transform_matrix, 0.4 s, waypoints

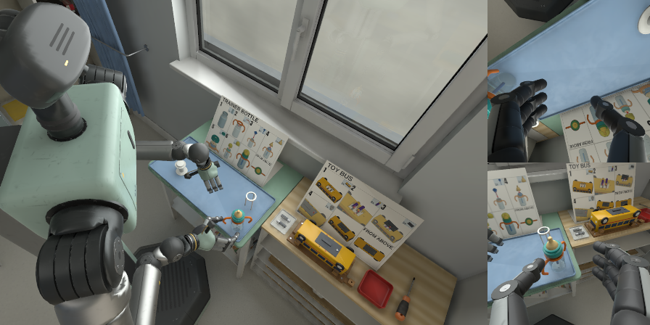R 365 -28 189, 83 32 -46, 37 -93 2, 76, tips 0 -48 145, 23 46 146, 0 46 147, -23 45 147. L 359 225 150, 23 9 -97, -8 99 8, 69, tips 0 44 145, 23 -42 147, 0 -42 147, -23 -42 146. Base. Camera 267 -426 1139, 20 58 -79, 97 -24 7
right matrix: 0.419 0.373 0.828 0.365 0.186 -0.928 0.324 -0.028 0.889 0.018 -0.458 0.189; gripper: 0.076; thumb: 0.000 -0.048 0.145; index: 0.023 0.046 0.146; middle: 0.000 0.046 0.147; ring: -0.023 0.045 0.147
left matrix: -0.971 -0.078 0.226 0.359 -0.058 0.994 0.092 0.225 -0.232 0.076 -0.970 0.150; gripper: 0.069; thumb: 0.000 0.044 0.145; index: 0.023 -0.042 0.147; middle: 0.000 -0.042 0.147; ring: -0.023 -0.042 0.146
base: 0.000 0.000 0.000

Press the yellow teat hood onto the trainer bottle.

right matrix: 0.514 0.483 0.709 0.425 0.279 -0.876 0.394 -0.097 0.811 -0.004 -0.584 0.204; ring: -0.023 0.046 0.147
left matrix: -0.620 -0.706 0.342 0.331 -0.709 0.691 0.141 0.284 -0.336 -0.155 -0.929 0.147; gripper: 0.068; ring: -0.023 -0.044 0.146
base: 0.000 0.000 -0.001
